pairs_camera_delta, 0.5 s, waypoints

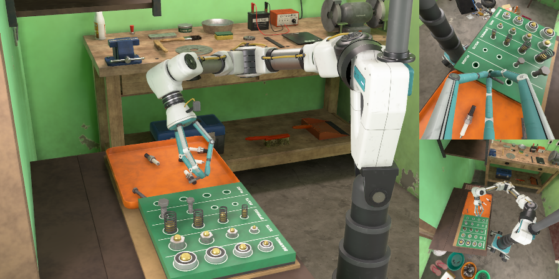R -18 93 1548, 38 92 -11, -91 35 -22, 5, tips 0 -8 199, 8 5 199, -8 5 199. Base. Camera 825, -1 -91 -41

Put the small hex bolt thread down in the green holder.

position x=+44 y=+3 z=-40 rotation rx=-2.7 ry=+31.3 rz=-19.8 grip=-5 thumb thumb_x=+0 thumb_y=+10 thumb_z=-4 index index_x=-13 index_y=-8 index_z=-6 middle middle_x=+13 middle_y=-8 middle_z=-6 | base forward=+0 left=+0 turn_left=+0.0
